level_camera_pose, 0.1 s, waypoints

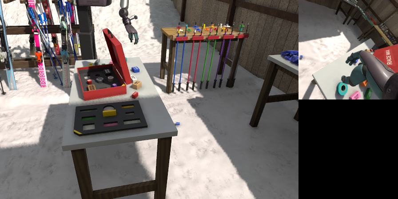R -115 528 1757, 0 100 0, 62 0 -78, 45, tips 15 17 125, 24 76 125, 6 77 125, -10 40 66, -22 39 59. Base. Camera 1471, 1 52 85, 100 -3 0
R471632689500600500562500422045t500500500i500500500m500500500r500500500l500500500 B500500500

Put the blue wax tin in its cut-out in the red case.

R471632689500600500562500421044m500499500 B508503499
